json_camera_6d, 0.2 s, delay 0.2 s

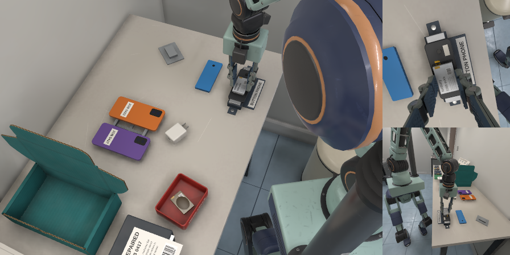R 138 -127 1082, 5 52 85, 92 30 -24, 33. Base. Camera 917, -5 -52 -85
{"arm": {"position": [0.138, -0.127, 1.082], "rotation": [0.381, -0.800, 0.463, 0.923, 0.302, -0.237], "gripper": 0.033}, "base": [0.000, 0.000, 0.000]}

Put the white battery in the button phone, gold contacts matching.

{"arm": {"position": [0.138, -0.123, 1.090], "rotation": [0.380, -0.801, 0.463, 0.924, 0.303, -0.236], "gripper": 0.025}, "base": [0.000, 0.000, 0.000]}
